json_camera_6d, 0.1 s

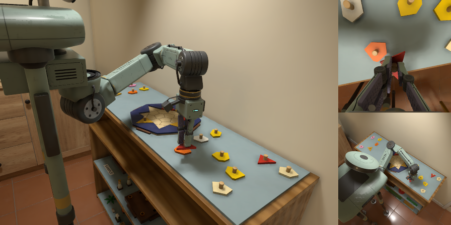R 54 88 721, -4 91 40, 38 39 -84, 11. Base. Camera 457, 5 -91 -41
{"arm": {"position": [0.054, 0.088, 0.721], "rotation": [0.925, -0.115, 0.361, 0.377, 0.389, -0.841], "gripper": 0.011}, "base": [0.000, 0.000, 0.000]}

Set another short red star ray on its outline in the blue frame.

{"arm": {"position": [0.026, 0.063, 0.775], "rotation": [0.821, -0.198, 0.536, 0.569, 0.362, -0.738], "gripper": 0.000}, "base": [0.000, 0.000, 0.000]}
